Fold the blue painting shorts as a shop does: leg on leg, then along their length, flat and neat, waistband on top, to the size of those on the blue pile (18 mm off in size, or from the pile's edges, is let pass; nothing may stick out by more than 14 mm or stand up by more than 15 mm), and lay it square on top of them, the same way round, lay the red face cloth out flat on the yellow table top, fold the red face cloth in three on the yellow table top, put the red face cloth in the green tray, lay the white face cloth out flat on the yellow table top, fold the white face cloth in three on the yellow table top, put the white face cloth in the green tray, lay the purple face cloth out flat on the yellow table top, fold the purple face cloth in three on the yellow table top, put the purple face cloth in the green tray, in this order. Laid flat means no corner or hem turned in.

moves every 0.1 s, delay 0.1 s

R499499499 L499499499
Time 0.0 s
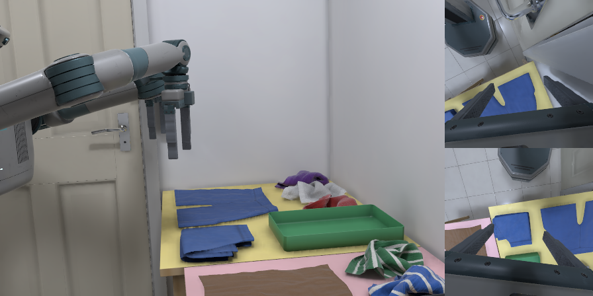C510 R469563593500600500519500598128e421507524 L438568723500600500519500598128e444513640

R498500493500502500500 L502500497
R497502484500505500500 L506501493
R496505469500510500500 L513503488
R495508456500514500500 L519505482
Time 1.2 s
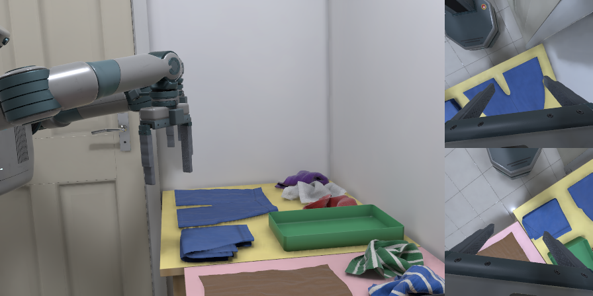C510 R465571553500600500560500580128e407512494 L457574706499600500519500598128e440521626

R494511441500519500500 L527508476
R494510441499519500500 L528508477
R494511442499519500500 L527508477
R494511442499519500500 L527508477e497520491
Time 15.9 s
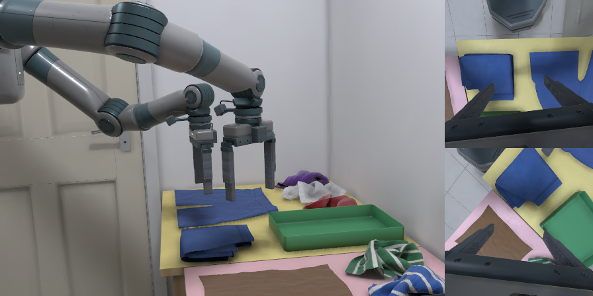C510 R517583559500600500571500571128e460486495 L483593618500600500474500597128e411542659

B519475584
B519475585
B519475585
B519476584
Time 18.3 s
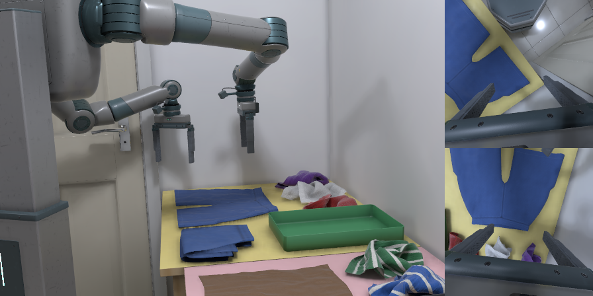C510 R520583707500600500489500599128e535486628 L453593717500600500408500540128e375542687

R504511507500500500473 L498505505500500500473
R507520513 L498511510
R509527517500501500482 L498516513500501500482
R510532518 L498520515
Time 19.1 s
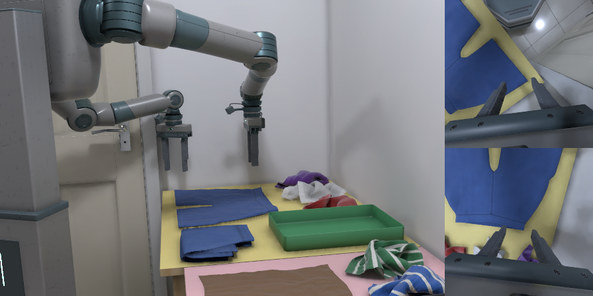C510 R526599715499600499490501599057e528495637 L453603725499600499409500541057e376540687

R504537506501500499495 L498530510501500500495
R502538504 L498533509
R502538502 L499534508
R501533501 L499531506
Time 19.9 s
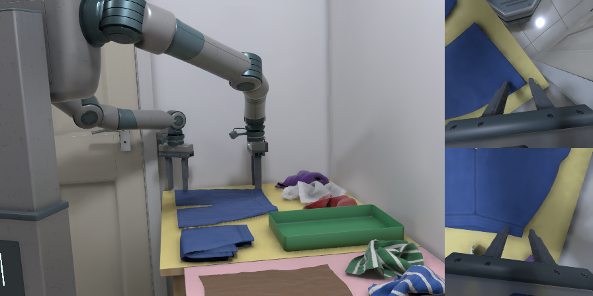C510 R528621718500600500490500599052e517510644 L453622730500600500409500541052e382538685

R499499499500500500497
hold
hold
hold
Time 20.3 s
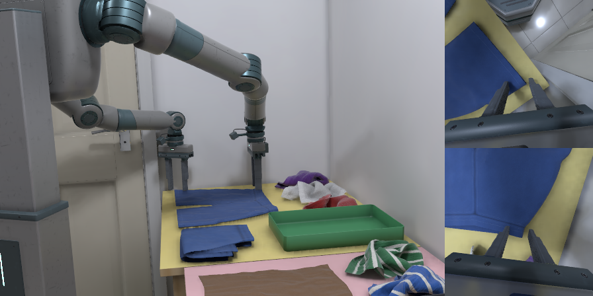C510 R528621718500600500490500599049e517511645 L453623730500600500409500541052e382538685

R498498499
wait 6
L499498498
hold
hold
L498498499
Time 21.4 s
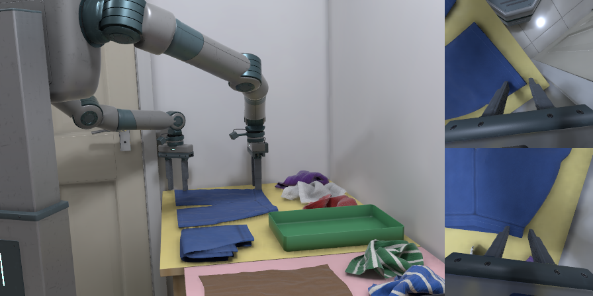C510 R528621718500600500490500599049e517511645 L453622730500600500409500541052e382538685

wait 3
R499499499 L499500499
R499500499
R499501499 L499501499
R498502499 L498501499
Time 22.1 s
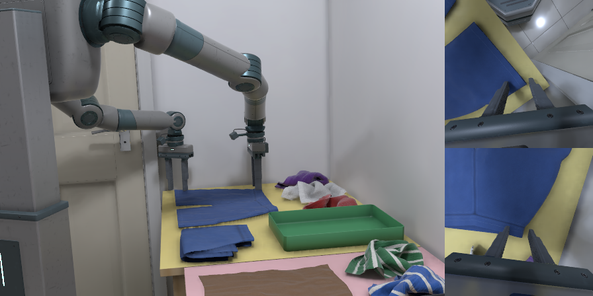C510 R528621718500600500490500599049e517511645 L453623730500600500409500541052e382538685

R498502499 L498502499
R498502499
R499502499
R499502499 L499501499
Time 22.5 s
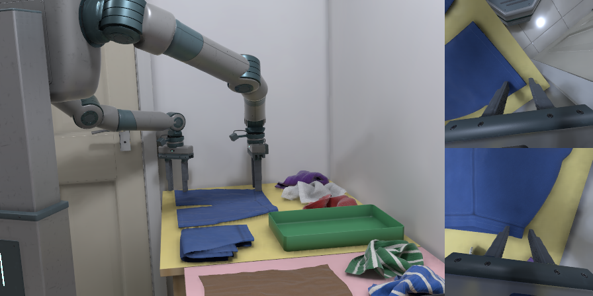C510 R528623718500600500490500600049e516512645 L453624730500600500409500541052e382538685

R498502499 L499502499
R498501499 L499502499
R498501499 L498502499
R499501498 L498502499
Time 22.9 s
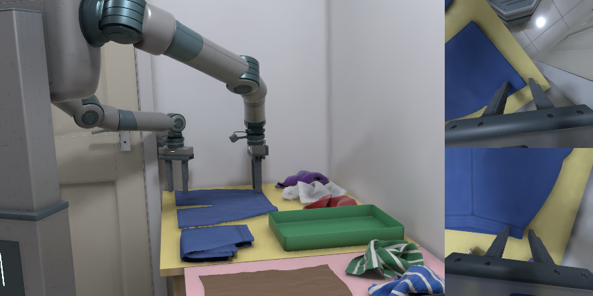C510 R528624718500600500490500599049e515512645 L453625730500600500409500541052e383537685

hold
hold
R499499499 L499500498
R499500499 L499501498
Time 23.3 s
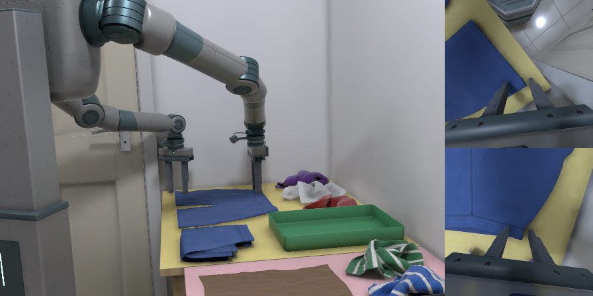C510 R528625718500600500490500599049e515513646 L453626730500600500409500541052e383537685

hold
hold
hold
hold
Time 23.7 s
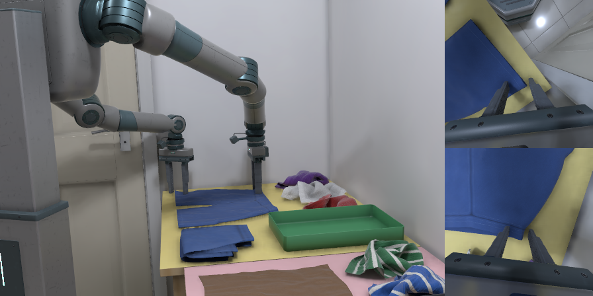C510 R528625718500600500490500599049e514513646 L453626730500600500409500541052e383537685

R499499499 L498500499
R498501499 L498501499
R498502499
R498502499
R499501499
R499501499
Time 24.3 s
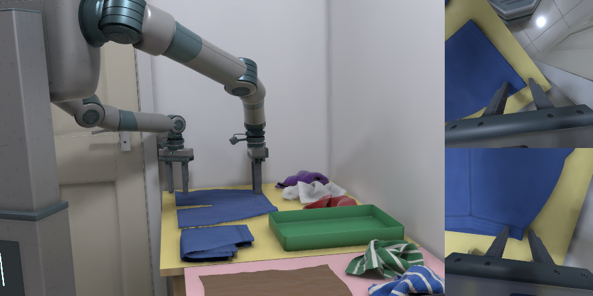C510 R528626718500600500490500600049e514514646 L453626730500600500409500541052e384537685

hold
hold
R499501499
L498502498
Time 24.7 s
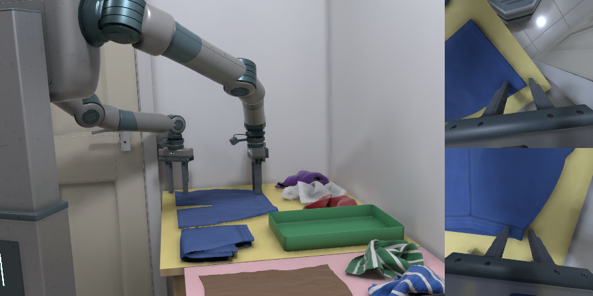C510 R528626718500600500490500600049e513514646 L453626730500600500409501541052e384537685

hold
L498501499
hold
R499501499501500500495 L498501499500500501492
R499501498 L499501498
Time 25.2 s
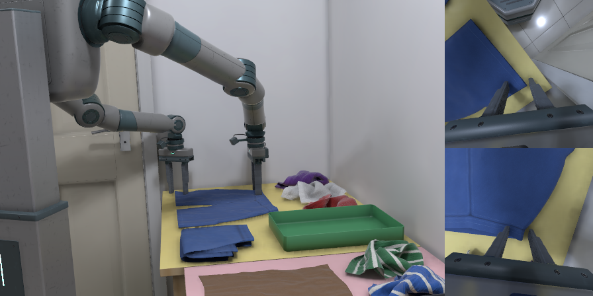C510 R528626718500600499490501600049e513515647 L453626730501600500409501541052e384537685

R499501497501500500493 L499501498500500501490
R499501496 L499501497
R499501496500500499490 L499502498500500500490
R499501495 L500502497501500500490
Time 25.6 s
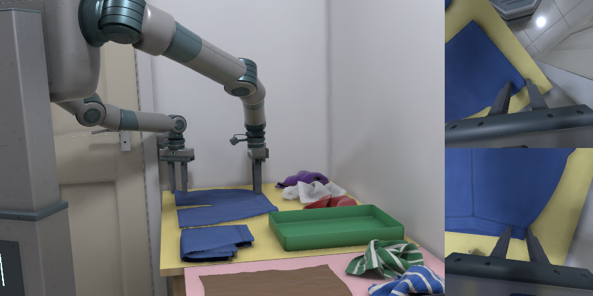C510 R528626718500600500490500600037e514514646 L454626730500600500409500541038e385536684

R499501496500500500496 L500501498501500500496
R500501495 L500501497
R500501495501500500493 L500502497500500501492
R500501494 L500502497
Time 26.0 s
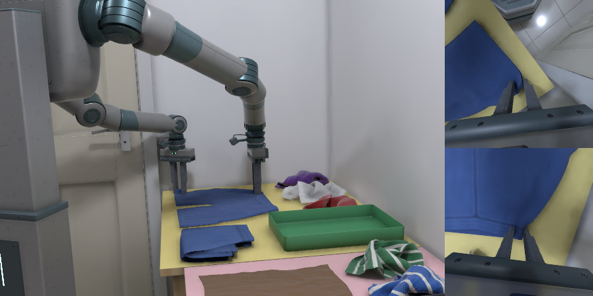C510 R528626717500600500490500600023e514514645 L455626729501600500409501541024e385536684

R500502495500500500493 L500502497500500501495
R500502495500500500500 L500502497
R500501495500500500496 L499501498500500500496
R500501494 L500501498
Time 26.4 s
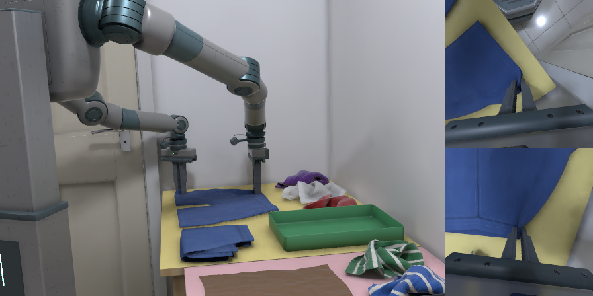C510 R528626716500600500490500600011e516514644 L456626729500600500409500541011e387535684

R500502494 L499501498
R501502494 L500501497
R501502494 L500501497
R500501495
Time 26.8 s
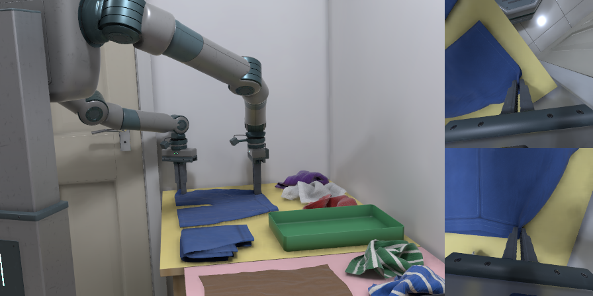C510 R528626715499600500490500600008e517513643 L457626729501600500409501541006e387535683

hold
hold
hold
R500498497 L498494498
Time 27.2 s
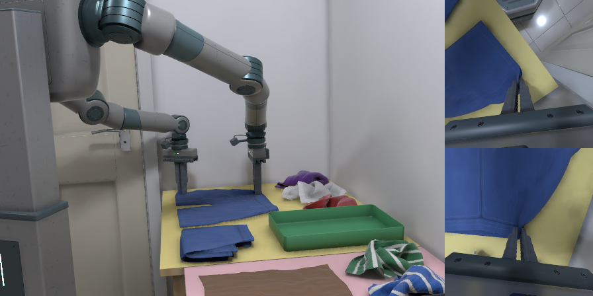C510 R528626714500600500490500600008e518513642 L457626728501600500409500542006e388534683

R500494497 L498486496500501500500
R500488496500500499500 L499475494500502499495
R500482495 L499466492501503498500
R500479493 L499462489501504498500
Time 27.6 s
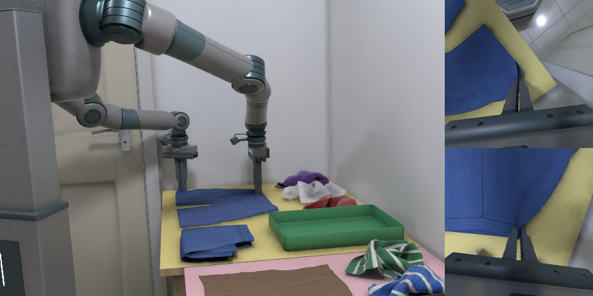C510 R528624713500600500490500600008e519512641 L458621727501600500410501543004e385537684

R500479492 L499462487501506498500
R500481492 L500464485502510498500
R500483490 L501467482502515497500
R501484489 L502469479503518497500
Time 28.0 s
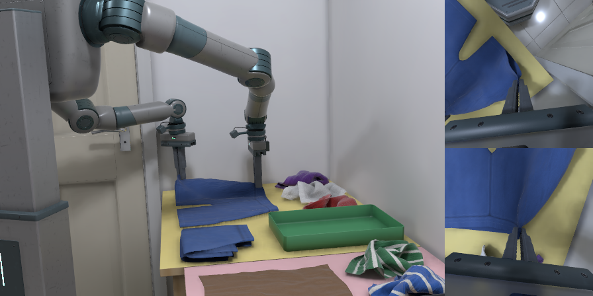C510 R529618711500600500490500600008e524507637 L458609723504600502414502550004e378541684

R501483487 L502471477503519497500
R501484486 L502473474503520498500
R501485485 L502475473503520498500
R501487484501500500500 L503475471503520497500
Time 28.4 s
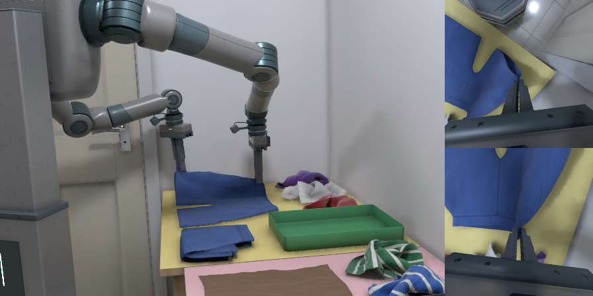C510 R529613707500600500490500600008e528503633 L459599716508600505427503568004e373545684

R502487483503500500500 L504477469503519497500
R502487482503500500500 L504478467503519498500e495501502
R502488481504500501500 L504480465504519498500
R502489481504500501500 L504483463504520498500
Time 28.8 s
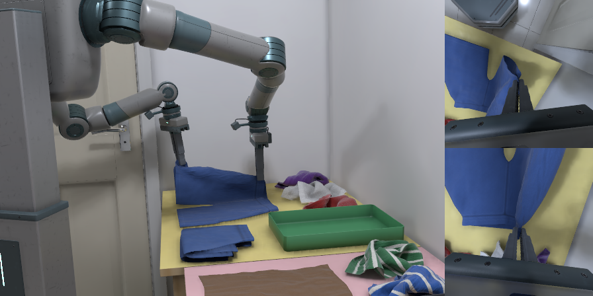C510 R530609701500600503490497599008e533500626 L460592705513599507444502583004e370547684

R502491480504500501500 L504486463504519498500
R502492480505500500500 L505488462504519498500
R502493479505500501500 L505489461505519498500
R503494478506500501500 L505491460505519498500
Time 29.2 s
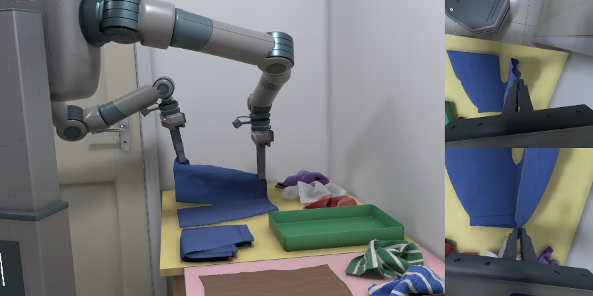C510 R531606695500600509490492599008e538497616 L462587693517598509464498593004e369548684

R503495478506500501500 L505493460505519498500
R503496478506500500500 L505496460505519499500
R502497479505500500500 L505498460505520499500
R502499479505500501500 L505501459505520499500
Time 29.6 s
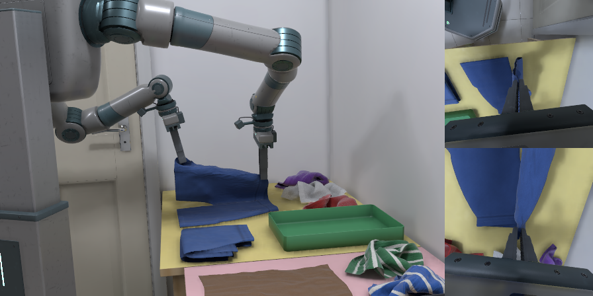C510 R532605688499599515490485598008e541495605 L464585679522597511485492599004e369549682

R502500478506500501500 L505503459505519499500
R503500479506500501500 L505505460505519500500
R503501479506500501500 L505506460505519500500
R503502480506500501500 L504509462505519500500
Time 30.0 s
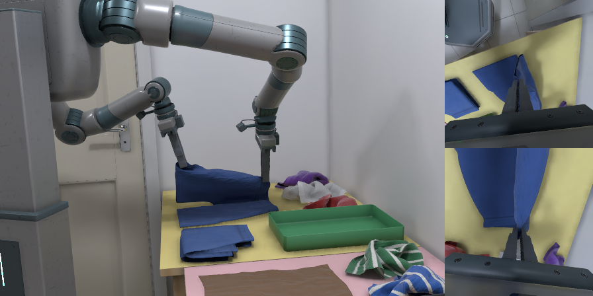C510 R533605681498598522490478597008e543494595 L466587666525596512508486599004e371550679

R502504480506500501500 L504511463505519499500
R501505481506500500500 L504514465506519499500
R502507481506500500500 L504516465506519499500
R502507483506500501500 L503519467506519499500
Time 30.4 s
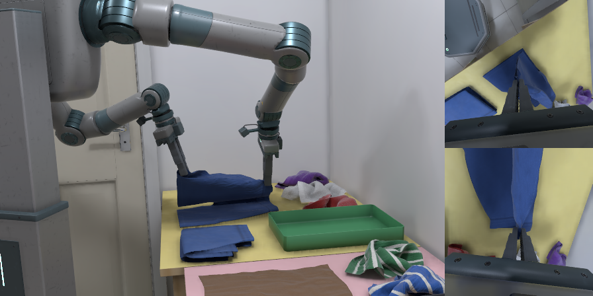C510 R534607674498596529490471595008e544493587 L467591654528595513529479593004e372551677

R502508483506500501500 L503520470506519499500
R501509485506500501500 L503522472506519499500
R501510486505500500500 L502522475506518500500
R500507491 L501516482504513500500
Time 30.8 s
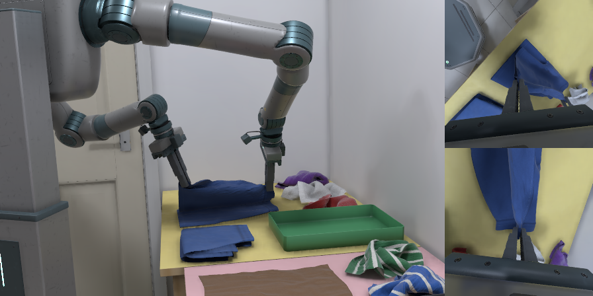C510 R535610669497594535491465593008e544493580 L468598643532594513548472583004e373552675

R500503495502500500500
hold
hold
hold
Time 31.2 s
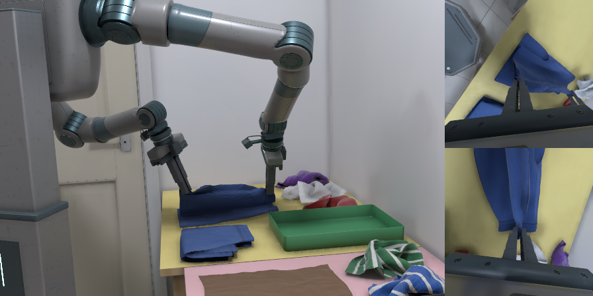C510 R535612667497593537491462592008e544494578 L469602640533593513555470578004e374552674

hold
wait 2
R498496501 L498492502
R498493504499500500500 L497485505500500501500
R497489507 L495476511499500502500
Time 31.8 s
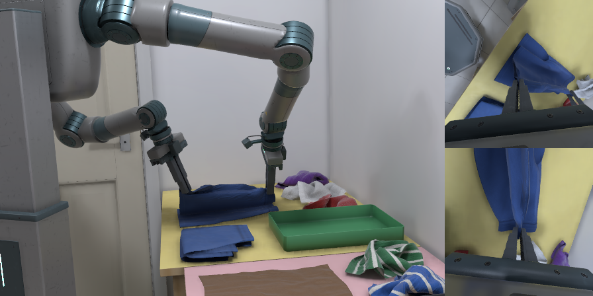C510 R535612667496593537491463592008e544494578 L469600640533593512555470578004e374552674

R496486510498500500500 L493471515
R496486512498500499500e501495512 L492469519499500503500
R496486514498500499500 L492471522499499503500
R496488515498501499500 L493475524498498503500
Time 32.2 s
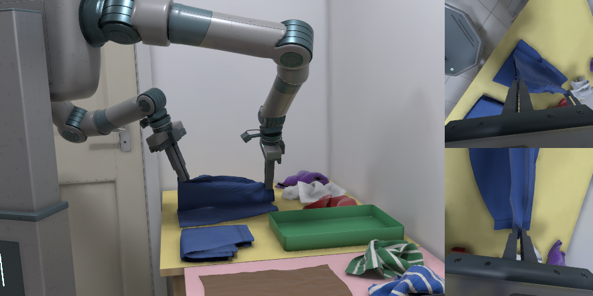C510 R535608671497593535491465593008e545493580 L467591646531594512556472578004e374549678

R496490516498501500500 L493479527498496503500
R495491517498500500500 L492481529499495503500
R496492518 L492483531499494503500
R495493520498500499500 L492485534499494502500
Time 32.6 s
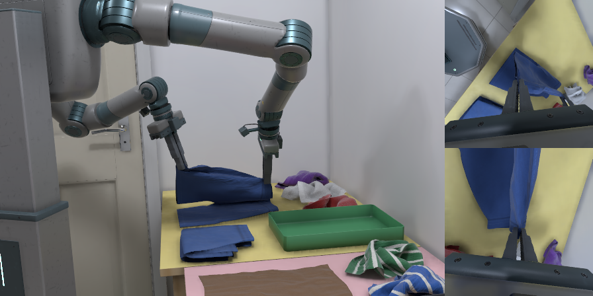C510 R534605676497594533491467594008e545492584 L465585655528596511553475581004e374545684

R495494520 L491488535498494502500
R495496517 L492491532499495502500
R496497514499500500500 L494494526499496502500
L496496515
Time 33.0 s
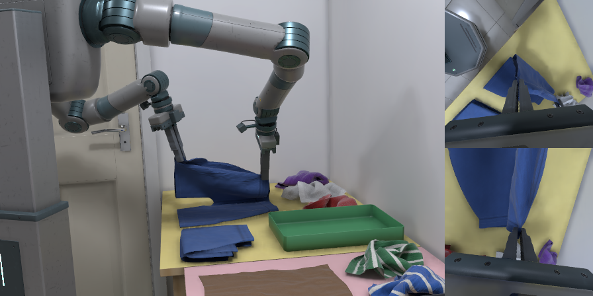C510 R532603683497595531491469594008e544493590 L464581667525596511548478585004e372542689

L497497507
hold
hold
R499498500500500499500
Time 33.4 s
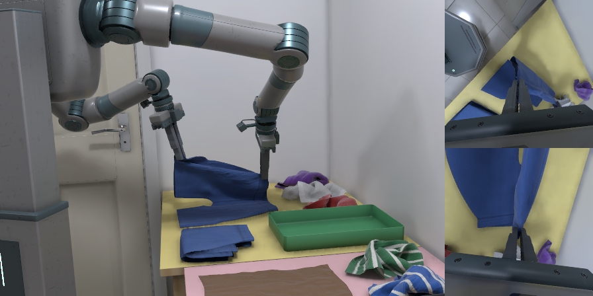C510 R532603685497595531491469595008e544493592 L463581670524597511547479586004e371541690

hold
R499499500
hold
hold
hold
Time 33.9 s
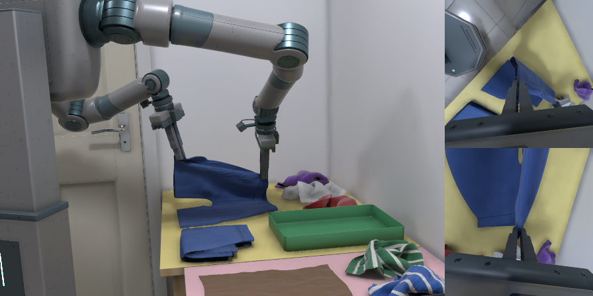C510 R532603685497595531491469595008e544493592 L463581670524597511547479586004e371541690

R500500497501500500500 L499503496500501500500
R500502495502500500500 L500507492501502499500
R501504492503500500500 L501513487501504499500
R501506490504500500500 L501517483502506498500
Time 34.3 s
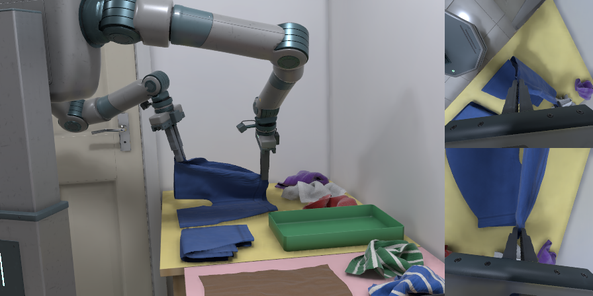C510 R533604684497595532491468594008e544493592 L463582669524596511548478585004e371541690

R501507489504500500500 L502520481502507498500
R502508488504500500500 L502522480502507497500
R501508489504500500500 L502521481502507497500
R501508488504500501500 L502521480502507497500
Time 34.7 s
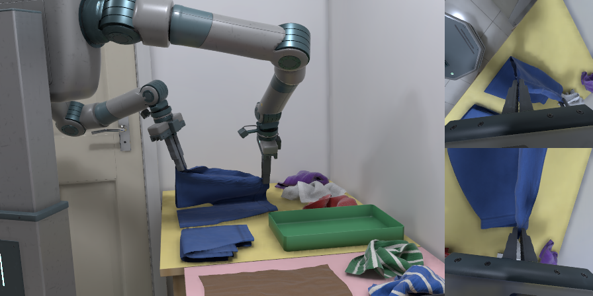C510 R533607680497593536491464593008e544494588 L464589662528595511554475580004e370545687

R501508488504500501500 L503521480503508497500
R502508488 L503521480503508498500
R501509487503500500500 L504521480503508498500
R501508488503500500500 L503521479503508498500
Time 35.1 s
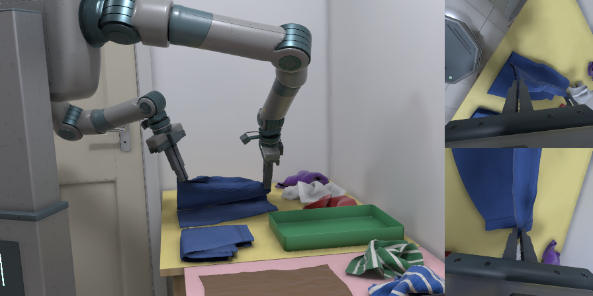C510 R534610677496592540491460591008e544495584 L466597656531594512560471574004e369548684

R500508488504500500500 L503520479502508497500
R501508489 L503520479502507497500
R500508488503500500500 L503521480502507498500
R501508489503500500500 L503521480502506498500e503505490
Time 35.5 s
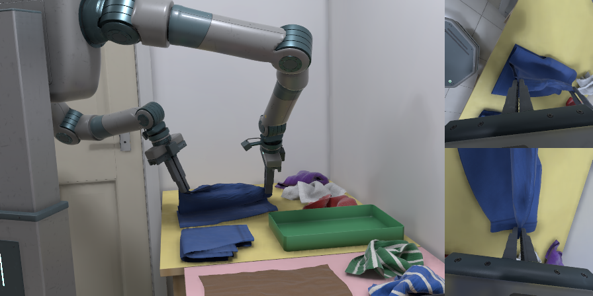C510 R535613673496590543491457590008e544496580 L467604649535593511565467568004e368551681

R501509489503500500500 L503521480502505498500
R500509489503500500500 L503520480502505498500
R500509489 L503521480502505499500
R500508489502500500500 L503521479502505499500
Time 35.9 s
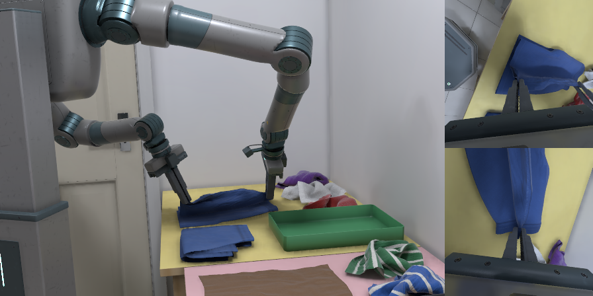C510 R535617669496589546491454588008e544497578 L468612643537592511569464563004e369553677

R500508490503500501500 L503521480502505498500
R500508490 L503520480502505498500
R500507491502500500500 L502517483502504498500
R499505493 L501513486502503499500
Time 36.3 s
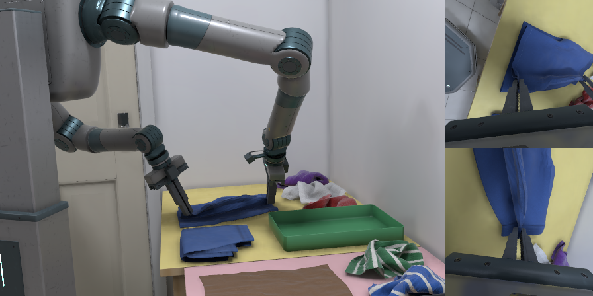C510 R536620666495587549491451587008e543498576 L470619636540591511572462558004e370556672

R499503496501501500500 L500507492
hold
hold
hold
